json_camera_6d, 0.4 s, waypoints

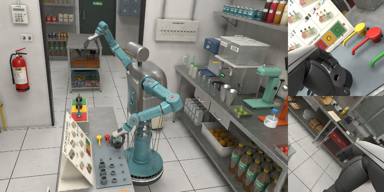R -470 -433 2148, -7 90 42, -94 8 -34, 96, tips 15 -12 123, 21 106 124, 4 106 125. L -180 326 1602, -7 90 43, 96 -6 28, 42, tips 15 -15 124, 24 -72 125, 6 -72 125. Base. Camera 1039, 8 -90 -42
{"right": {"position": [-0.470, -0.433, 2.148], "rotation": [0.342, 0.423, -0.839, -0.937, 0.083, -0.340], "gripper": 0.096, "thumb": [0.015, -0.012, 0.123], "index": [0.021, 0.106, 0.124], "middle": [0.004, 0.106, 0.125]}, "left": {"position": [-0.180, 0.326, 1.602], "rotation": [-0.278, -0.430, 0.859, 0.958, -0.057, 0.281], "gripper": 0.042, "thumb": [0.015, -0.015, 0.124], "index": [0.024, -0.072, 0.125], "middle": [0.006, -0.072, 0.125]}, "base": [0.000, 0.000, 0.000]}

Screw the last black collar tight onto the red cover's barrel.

{"right": {"position": [-0.471, -0.433, 2.148], "rotation": [0.342, 0.423, -0.839, -0.937, 0.083, -0.340], "gripper": 0.096, "thumb": [0.015, -0.012, 0.123], "index": [0.021, 0.106, 0.124], "middle": [0.004, 0.106, 0.125]}, "left": {"position": [-0.240, 0.252, 1.619], "rotation": [-0.414, -0.418, 0.809, 0.907, -0.119, 0.403], "gripper": 0.027, "thumb": [0.017, -0.039, 0.120], "index": [0.023, -0.060, 0.123], "middle": [0.006, -0.058, 0.121]}, "base": [0.000, 0.000, 0.000]}
